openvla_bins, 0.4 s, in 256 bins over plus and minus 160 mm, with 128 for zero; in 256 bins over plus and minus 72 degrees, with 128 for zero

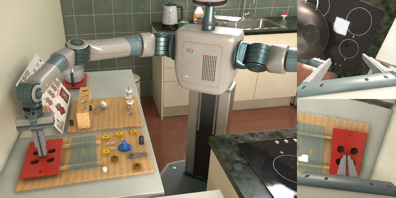R -417 207 1121, 1 89 46, -98 10 -17, 5. L 527 61 919, 1 89 46, -80 28 -53, 128. Base. Camera 743, -1 -89 -46

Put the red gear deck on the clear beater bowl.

128 112 121 128 129 128 0 128 128 128 128 128 128 255 128 128 128
